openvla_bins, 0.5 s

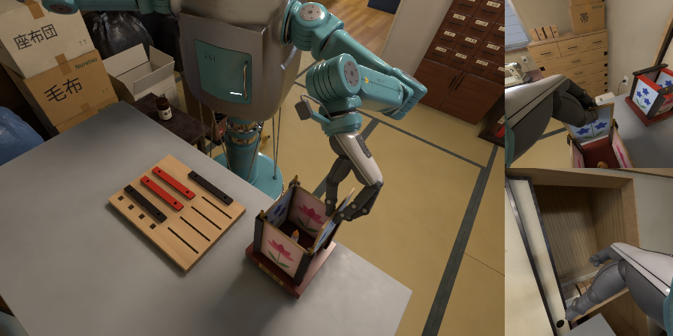R -513 -353 548, -15 96 -22, -92 -22 -32, 96, tips 15 -12 123, 21 106 124, 4 106 125. L 144 77 490, -34 87 36, -81 -46 35, 0, tips 14 -39 124, 23 -52 125, 6 -53 125. Base. Camera 690, 3 -64 -77

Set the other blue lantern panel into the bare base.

128 128 128 128 128 128 255 128 128 128 128 128 128 128 128 128 127 162 169 128 128 128 1 128 128 128 128 128 128 128 127 129 128 128 128
